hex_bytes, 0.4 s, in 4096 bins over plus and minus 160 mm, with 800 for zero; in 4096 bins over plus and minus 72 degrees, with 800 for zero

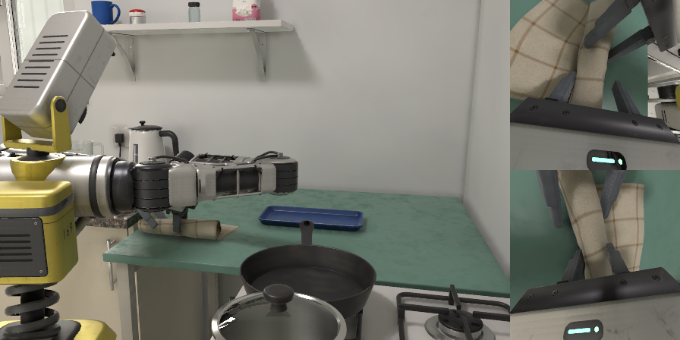R -219 444 1319, -14 90 41, 25 -37 90, 42. L -284 449 1336, 64 69 -34, -25 -23 -94, 68. Base. Camera 484, 0 21 98, 100 1 0

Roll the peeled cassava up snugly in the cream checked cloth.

8078437E5C417FA910BD981B8127DF9CE7F89E161A800800800
